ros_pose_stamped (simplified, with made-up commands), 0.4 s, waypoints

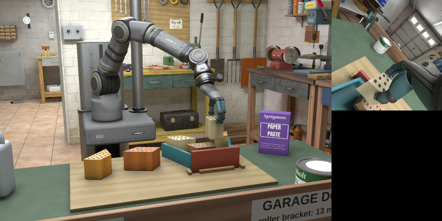R 514 310 1016, 6 0 -100, 100 7 6, 43, tips 13 9 104, 18 64 105, 3 65 105. Base. Camera 1537 -127 1286, -94 25 -21, 26 97 -1
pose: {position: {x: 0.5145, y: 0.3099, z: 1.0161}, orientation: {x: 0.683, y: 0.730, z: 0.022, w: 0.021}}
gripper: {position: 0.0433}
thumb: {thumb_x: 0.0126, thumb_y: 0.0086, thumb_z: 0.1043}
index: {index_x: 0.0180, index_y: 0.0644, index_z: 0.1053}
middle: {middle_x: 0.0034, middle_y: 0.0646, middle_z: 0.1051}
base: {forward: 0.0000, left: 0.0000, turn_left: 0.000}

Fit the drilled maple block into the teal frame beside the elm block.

pose: {position: {x: 0.5073, y: 0.3354, z: 1.0036}, orientation: {x: 0.703, y: 0.710, z: 0.022, w: 0.021}}
gripper: {position: 0.0291}
thumb: {thumb_x: 0.0137, thumb_y: 0.0303, thumb_z: 0.1006}
index: {index_x: 0.0175, index_y: 0.0500, index_z: 0.1023}
middle: {middle_x: 0.0036, middle_y: 0.0561, middle_z: 0.1032}
base: {forward: 0.0003, left: -0.0003, turn_left: 0.000}
